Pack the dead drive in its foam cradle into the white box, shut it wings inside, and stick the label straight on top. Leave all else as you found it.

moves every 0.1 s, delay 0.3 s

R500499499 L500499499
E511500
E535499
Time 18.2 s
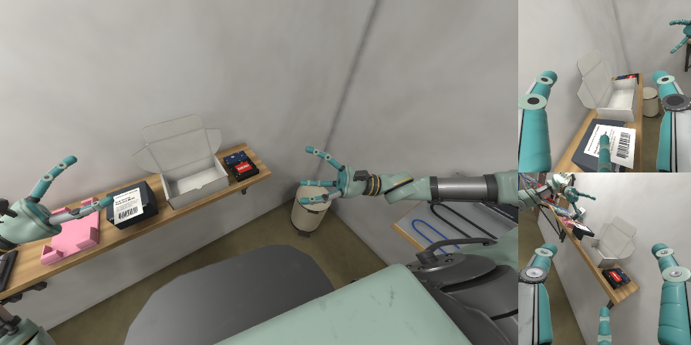C548 R537593331403507521521499598142t500418647i571541647m429541647e638547282 L401584313559507580580482443142t500582647i571459647m429459647e401628229 E481547

E566498
E588497
E589497
E566498
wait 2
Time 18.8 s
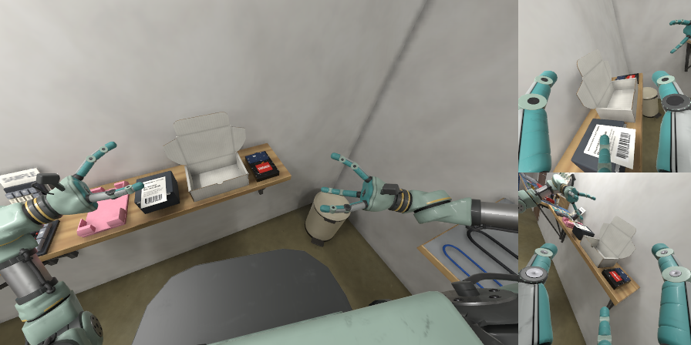C547 R561593320411507544544499590142t500418647i571541647m429541647e647547248 L425584335577507564564482425142t500582647i571459647m429459647e405628253 E495546

hold
hold
hold
hold
hold
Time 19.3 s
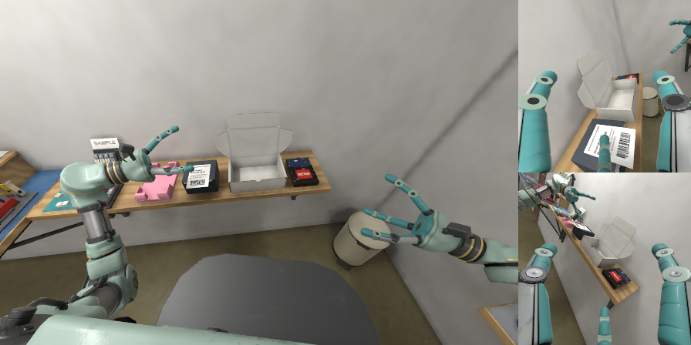C547 R576594308420507560560499580142t500418647i571541647m429541647e648548222 L446584347587507549550482415142t500582647i571459647m429459647e411628270 E506546

R499495499e500498500 L499496499e500497501
R499488499e500491500 L499489499e500490501
R499479499e500482500 L499479499e500481501
R499470498e500473500 L499470499e499473502
R499465498e500469500 L499465499e499469503
R499465498e500469500 L499466499e499469503
R499468499e500472500 L499469499e500470501
R499469499e500473501 L499470499e500471501
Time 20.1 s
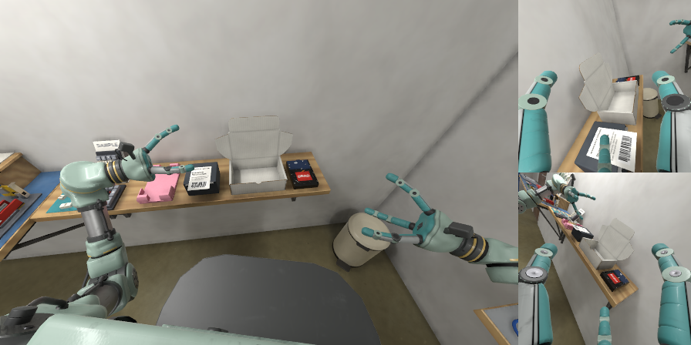C547 R576593308420507560560499580142t500418647i571541647m429541647e648545221 L445583347587507549550482415142t500582647i571459647m429459647e410627271 E506546

R499471499e500474501 L499471499e500471500
R499471499e500474501 L500471499e501472500
R499474499e500476501 L500473499e501473499
R499479499e501481502 L500479498e503476497
Le502484497
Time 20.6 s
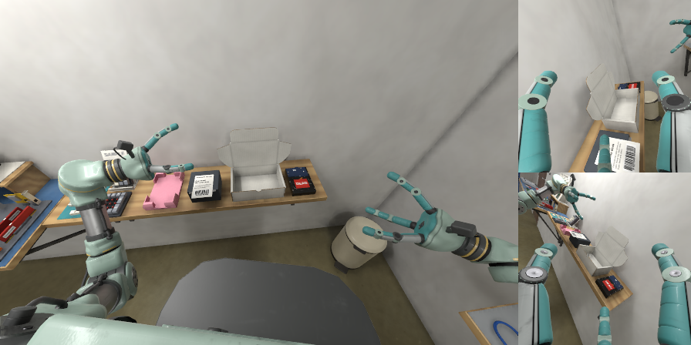C547 R576592308420507560560499580142t500418647i571541647m429541647e648545221 L445582347587507549550482415142t500582647i571459647m429459647e410626271 E506546

hold
L499499499
hold
hold
hold
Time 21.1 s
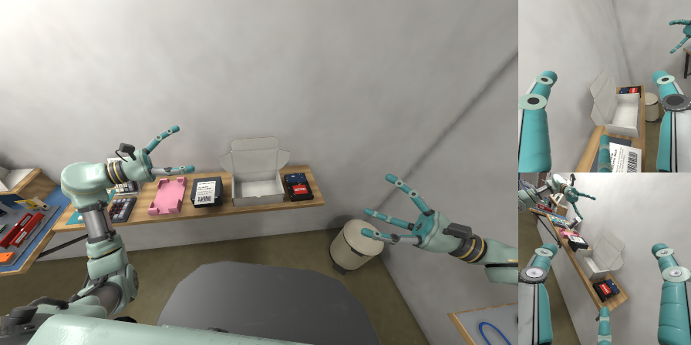C547 R576594308420507559560499580142t500418647i571541647m429541647e648548222 L446585347587507549550482415142t500582647i571459647m429459647e411629270 E506546

hold
B502496506
L499498499 B506487521
B511475540
B516466554
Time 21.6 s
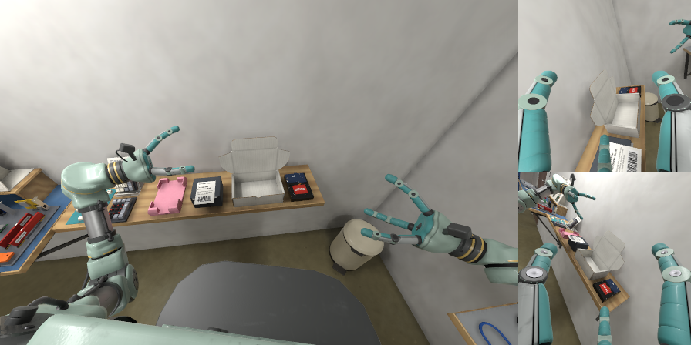C547 R576593308420507560560499580142t500418647i571541647m429541647e649548222 L446584347587507549549482415142t500582647i571459647m429459647e411628270 E506546

B518463559
B517466555
B512474542
B506486522
hold
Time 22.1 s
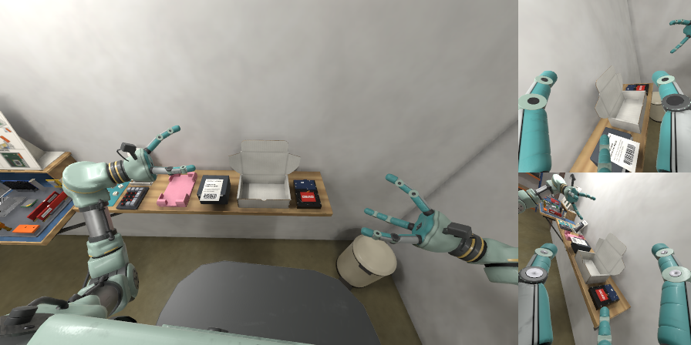C547 R576594308420507560560500580142t500418647i571541647m429541647e647548222 L445584348587508549550482415142t500582647i571459647m429459647e409628270 E506546

hold
R497497496
hold
hold
hold
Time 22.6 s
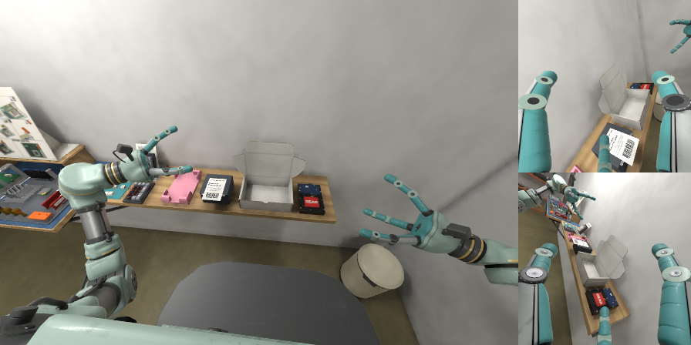C547 R576593308420507559560499580142t500418647i571541647m429541647e649547222 L445584347587507549550482415142t500582647i571459647m429459647e411628270 E506546

hold
hold
hold
hold
hold
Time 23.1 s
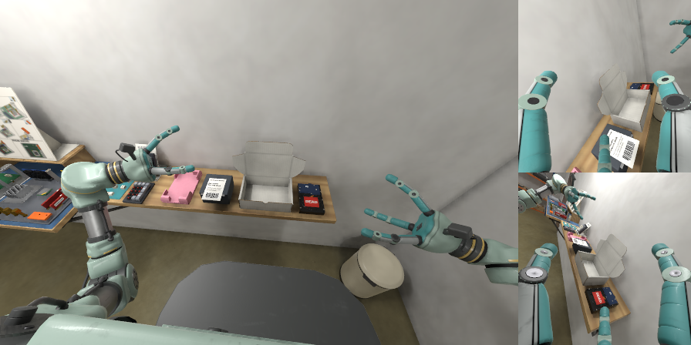C547 R576594308420507559560499580142t500418647i571541647m429541647e648547221 L445584347587507549550482415142t500582647i571459647m429459647e410628270 E506546

hold
hold
Le488496494
Le475492487
Le463487480
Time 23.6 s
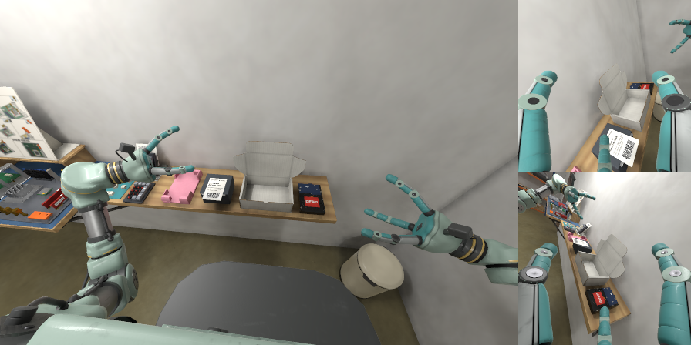C547 R576594308420507560560499580142t500418647i571541647m429541647e648547222 L445584347587507549550482415142t500582647i571459647m429459647e410628270 E506546

Le458482479
Le457478479
Le457475480
Le458471482
Le459468483
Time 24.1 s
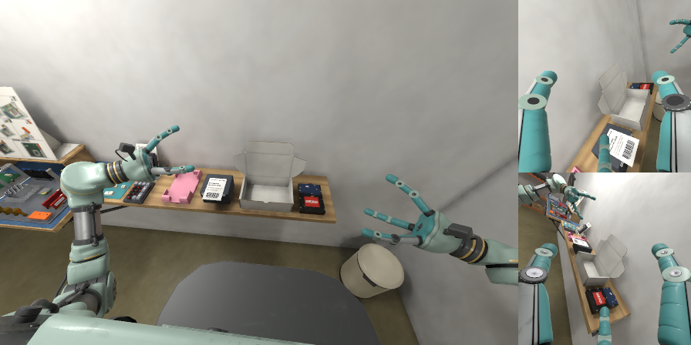C547 R576593308420507559560499580142t500418647i571541647m429541647e648547222 L446584347587507549549482415142t500582647i571459647m429459647e398623263 E506546

Rt500504500i497498500m503498500 Lt500496500i496502500m504502500e464469486
R498500501503500496500t500505500i496498500m504498500 L499499499502501496500t500488500i489506500m511506500
R497502503506500492500i496498500m504498500 L498498499504503492500t500488500i490506500m510506500
R496504507510500487500t500501500i499500500m501500500 L498497500505505487500t500490500i491506500m509506500
R495506510513500482500t500507502i490494503m510494503 L497496501506505483500t500494500i491506500m509506500
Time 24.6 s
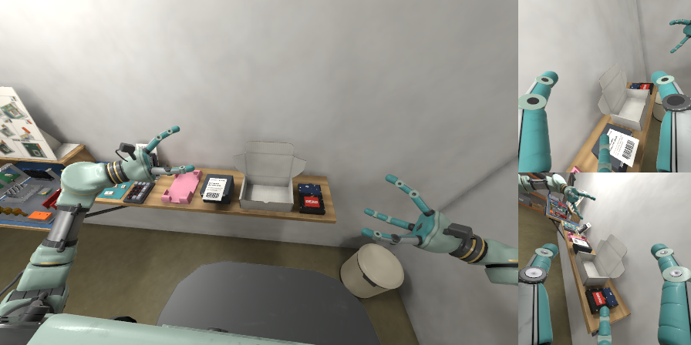C547 R576594308420507560560499580141t500422647i568539647m432539647e648548222 L446584347587507549549482415137t500577647i566462647m434462647e383612257 E506546

R494507512517499477500t500502500i499499500m501499500 L495495502506504477500t500495500i490505500m510505500
R493509513520498473500t500506501i491494502m509494502 L492494504505502471500t500495500i490505500m510505500
R492510515522496469500t500498499i503502498m497502498 L489494506503499467500t500494500i490505500m510505500
R491511516523495467500t500505501i493496501m507496501 L487495508501496466500t500492500i490506500m510506500
R492509515521495469500t500497499i505503498m495503498 L487498509497494469500t500492500i490506500m510506500
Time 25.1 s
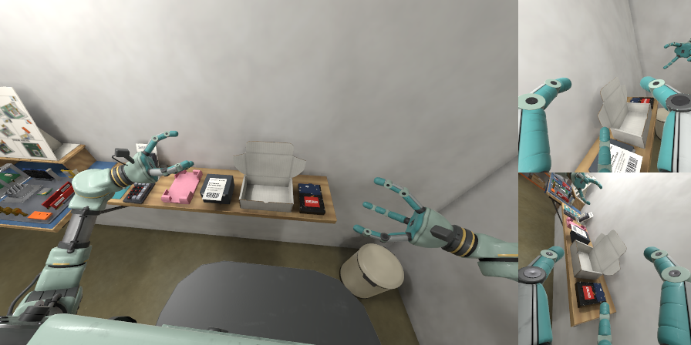C547 R574597312422516561555469578128t500427648i562535648m438535648e648551223 L444582348588481544539477411105t500564647i551471647m449471647e393621258 E506546

R494508513519495473500 L487500509494493473500t500491500i490506500m510506500
R495506511517495476500 L487501508492493476500t500492500i490506500m510506500
R495505509515495478500 L487502508490493479500t500492500i496503500m504503500
R495505508514495479500 L488503508489493481500t500489500i496502500m504502500
R495505508513495479500 L488505509487494483500t500488500
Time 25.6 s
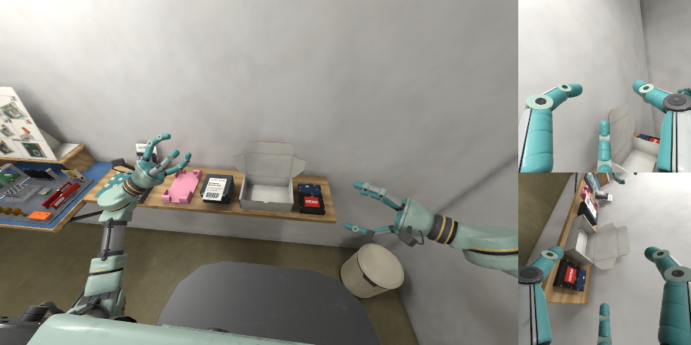C547 R572601319427529562529431566132t500426647i564537647m436537647e648558226 L438581352570450551532459415074t500551647i536479647m464479647e410633256 E506546

R496505508512494480500 L488506509486494484500t500495499i490506498m510506498
R495505508512493480500 L488507510485495485500t500497500i499501500m501501500
R496505508511493480500 L489508509484495486500t500498500
R496505508511493480500 L489509509483495487500
R495505510513492477500e497513514 L489512510480495486500i502499500m498499500
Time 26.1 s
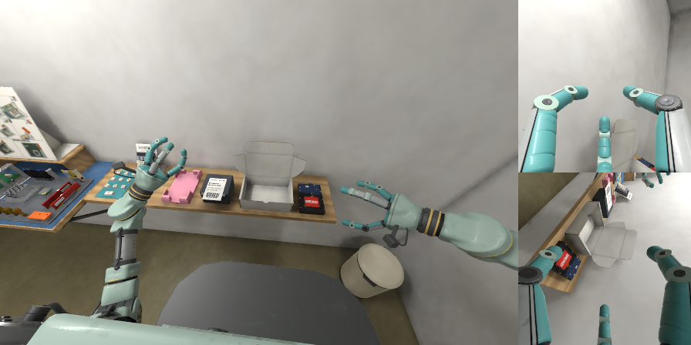C547 R570604322431537562502415553133t500425647i565537647m435537647e648561230 L433583356552445565527438426054t500540647i529484646m471484646e418637253 E506546

R494507513515489473500e496518517 L487516513475494484500e468489482
R493509514517487469500 L485520515471494483500e446477481
R494509515517486469500 L485521514471494484500e423460485
R493508514516486470500 L486520512473494485500
R493508514515485470500 L486521511473493485500e405423509
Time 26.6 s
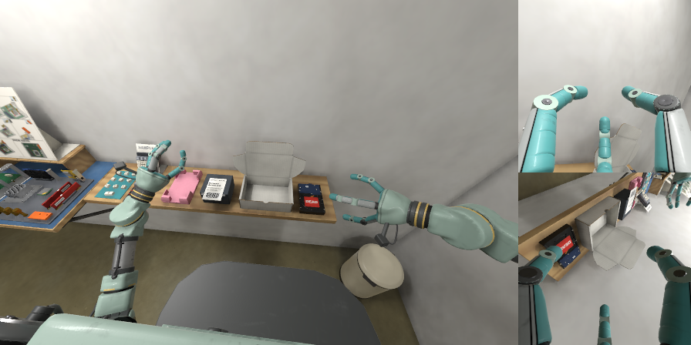C547 R568608327437547562468412535134t500425647i565537647m435537647e647566236 L429589362537459583516415451058t500537647i532482647m468482647e411635246 E506546

R493509514515483468500 L485526512471491485500e416416521
R493510515515481467500 L483532513468489486500e436422530
R493512516514479466500 L483536512466488489500e456433533
R493513517514477465500 L484537510465488492500
R493514517513476465500 L485537508465489496500
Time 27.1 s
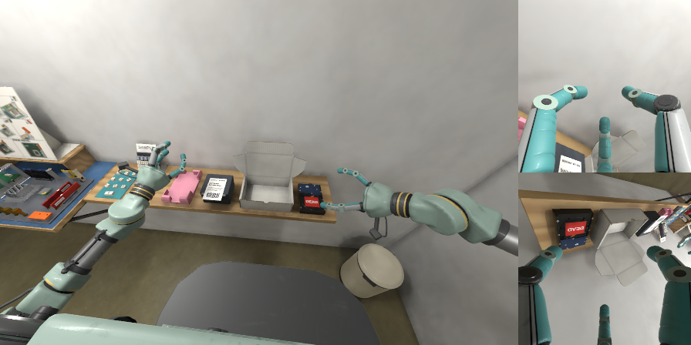C547 R566612333447559560428430505134t500425647i565537647m435537647e645571246 L423599368523488597498401488058t500537647i532482647m468482647e378608249 E506546

R493514517512475466500 L486536507465490499500
R493515516511474466500 L488536505465492502500
R494515517510473466500 L489535503465495504500
R494516517509472467500e483494539 L491534501465497505500
R494517518508472467500e483491539 L492532499465500506500
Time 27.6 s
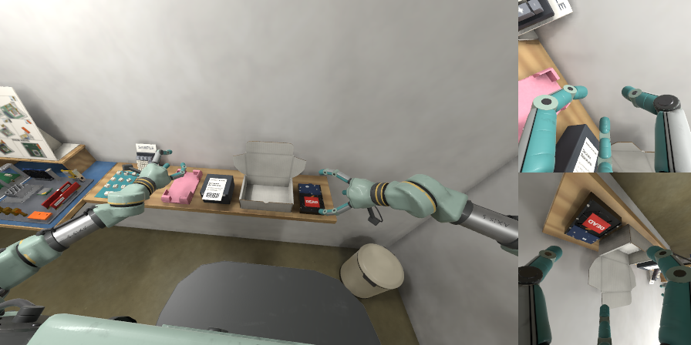C547 R563618340458571556409473467134t500425647i565537647m435537647e640573259 L417616372508532594490406533058t500537647i532482647m468482647e369589261 E506546

R494518518507471468500 L494530497465502507500
R494519519506470468500 L495529495465504506500
R495520519504469469500 L497527494465505506500
R495519518503469471500 L498525493466506504500
R495519517502470473500 L498523492466507502500
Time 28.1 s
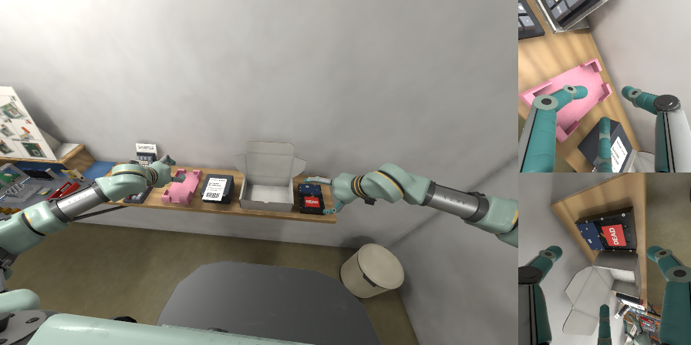C547 R561626347472581551428517433134t500425647i565537647m435537647e633570274 L413631372502572569497431572058t500537647i532482647m468482647e371582274 E506546

R496517516502473475500 L499519492469506500500
R496515514501476478500 L500514492474505499500
R497512511500480482500 L501510493479504498500
R498509508500484487500e483492519 L501508493482503498500
R499506505500490492500 L501505495487502498500
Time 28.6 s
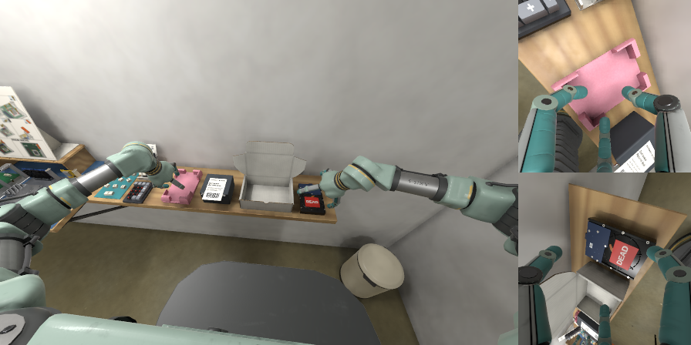C547 R559634354484588545470539413134t500425647i565537647m435537647e624566287 L412641368504595531506469595058t500537647i532482647m468482647e378581286 E506546

R500502502500495496500
hold
hold
hold
hold
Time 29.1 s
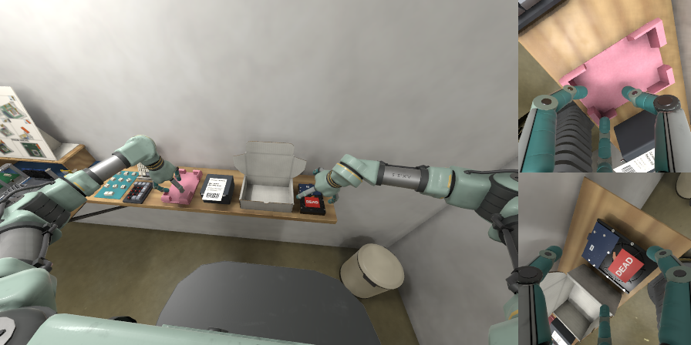C547 R559637357489590542488541410134t500425647i565537647m435537647e620564291 L412644366507599514508485599058t500537647i532482647m468482647e383581291 E506546

hold
hold
R501498498 L501498498
hold
hold
L500498498
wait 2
L501499499499500501500
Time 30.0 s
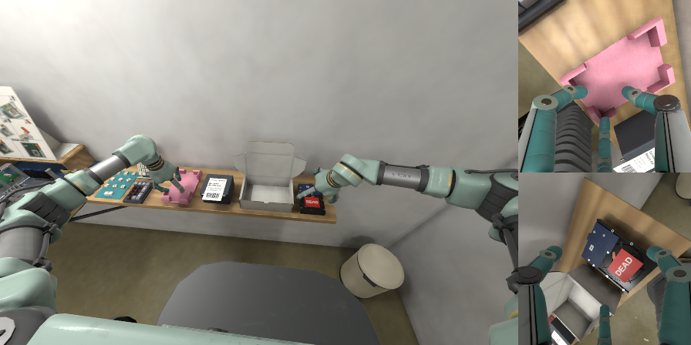C547 R559637356489590542488541410134t500425647i565537647m435537647e620564291 L412643366507599514508485599058t500537647i532482647m468482647e382581292 E506546

L501500500497500502500
L502502501494500503500
L501504503491500504500
L501508503490500505500
L502510503490500504500
L501514501
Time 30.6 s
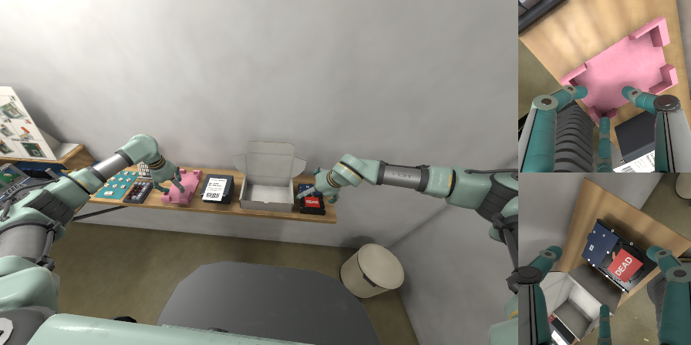C547 R559637356489590542488541410134t500425647i565537647m435537647e620564291 L412645366504599509509491599058t500537647i532482647m468482647e385581295 E506546

R500498498 L501515500496500502500
L500515499
R500498498 L500513498t500504500i503498500m497498500
L501508498t500512500i511494500m489494500
Lt500519500i517490500m483490500
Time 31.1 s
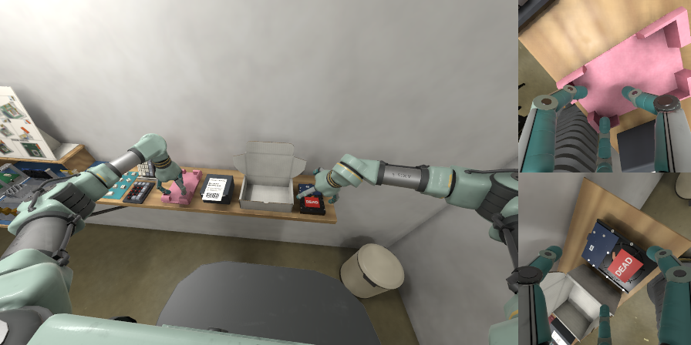C547 R559637356489590542488541410134t500425647i565537647m435537647e620563291 L412650367500600500509500600058t500537647i532482647m468482647e391583300 E506546

hold
Li515493499m485493499
Li516494499m483494499
L500500498i519494499m481494499
Li520494498m479494498
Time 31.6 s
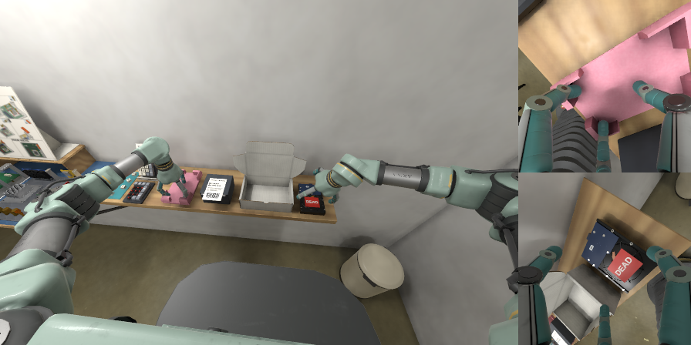C547 R559637356489590542488541410134t500425647i565537647m435537647e620563291 L412652367500600500509500600082t500556647i538475647m462475647e392584300 E506546

Li522493498m477493498
Li524493497m475493497
Li526493497m474493497
Li527493497m473493497
Li528493496m471493496
Li530493496m470493496
Li531493495m468493495
Li533493495m467492495
Li535493494m465492494
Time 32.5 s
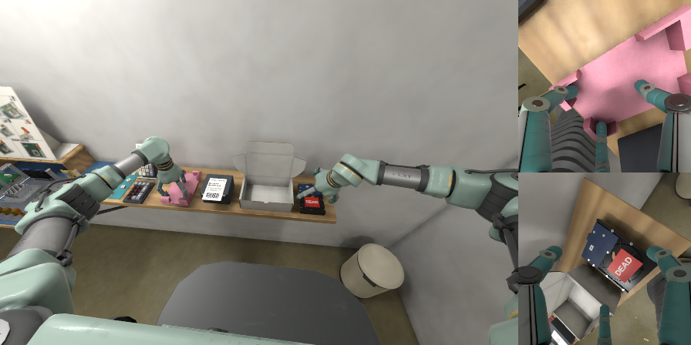C547 R559637356489590542488541410134t500425647i565537647m435537647e620564291 L412652367500600499509501600088t500557647i540470647m460470647e392584300 E506546

Li537493493m464492493
Li538493493m462492492
Li540493492m461492492
Li542493491m460492491
Li543493490m458491490
Li545493490m457491490
Li546493489m455491489
Li548493488m454491488
Li549493487m453491487
Li550492486m451490486
Li552492485m450490486
Lm450491486
Li553493485m449491486
Lm449491485
Li554493484m448492485
Li554494484m447492485
hold
Li555495484m446492484
Lm446493484
Li555495483
Li556496483m445494484
hold
Li556497483m445495484
Li557497483
Li557498482m444495483
Lm443496483
Li558498482
Li558499482m443497483
hold
Lm442497482
Lm442498482
hold
Lm442499482
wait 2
L500500499
L500495499
L500488499
L502475499i559499481m441499481
L505461497501498500500
R501499499499500499500 L514449493501494500500
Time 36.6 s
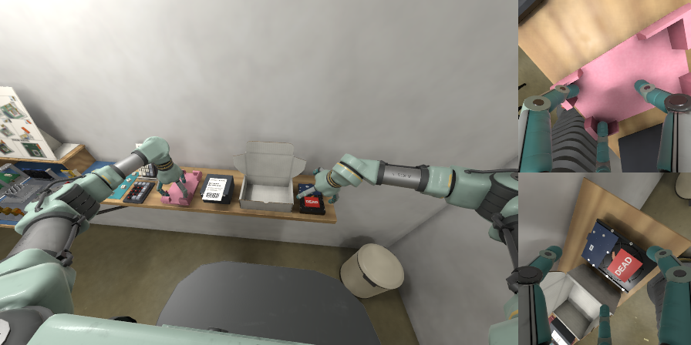C547 R559637356489590542488541410134t500425647i565537647m435537647e620564292 L412652367500600499509501600085t500557647i540474648m460475648e392584300 E506546

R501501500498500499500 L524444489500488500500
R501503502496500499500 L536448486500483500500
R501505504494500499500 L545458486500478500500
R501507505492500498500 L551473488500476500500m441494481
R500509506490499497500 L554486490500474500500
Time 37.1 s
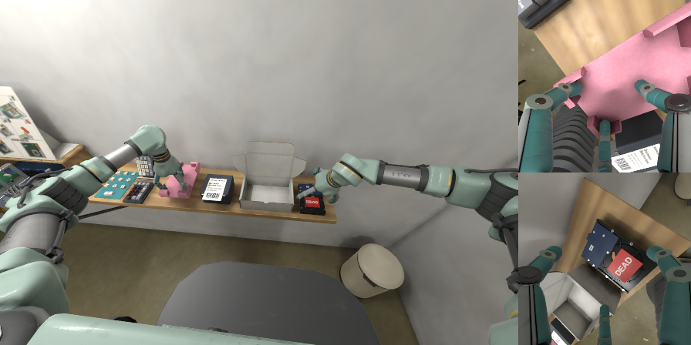C547 R559637357490591541488540409134t500425647i565537647m435537647e619563292 L417636365500600500501500600083t500557647i540478648m460478648e388575300 E506546

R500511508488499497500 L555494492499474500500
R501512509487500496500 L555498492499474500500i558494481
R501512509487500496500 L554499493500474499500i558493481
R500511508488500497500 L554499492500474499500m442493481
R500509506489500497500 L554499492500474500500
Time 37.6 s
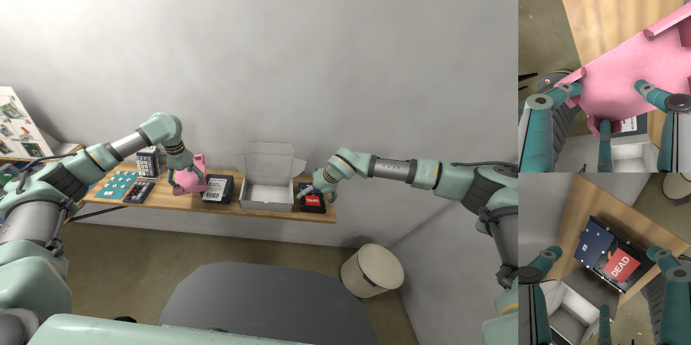C547 R559641359492595529490528405134t500425647i565537647m435537647e613563298 L437627361499600500468500595083t500557647i540478648m460478648e394571307 E506546

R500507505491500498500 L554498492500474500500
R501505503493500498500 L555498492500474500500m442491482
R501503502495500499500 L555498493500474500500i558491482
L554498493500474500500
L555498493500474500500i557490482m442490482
